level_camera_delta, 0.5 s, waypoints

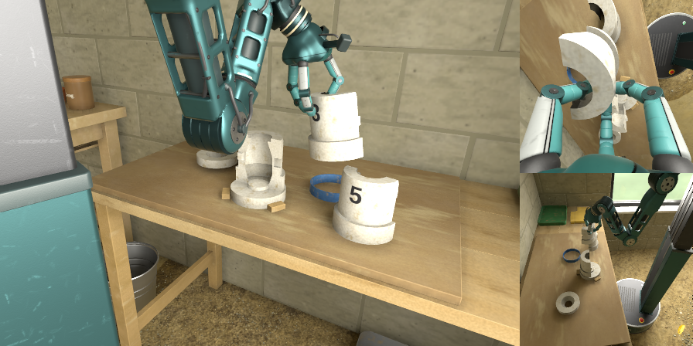R 113 146 711, 19 98 1, -97 19 -16, 28, tips 0 -27 151, 17 10 150, -18 10 150. Base. Camera 412, 1 38 92, 100 -2 0

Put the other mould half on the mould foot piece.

R397553482502486506485t500521490i492487493m511484491
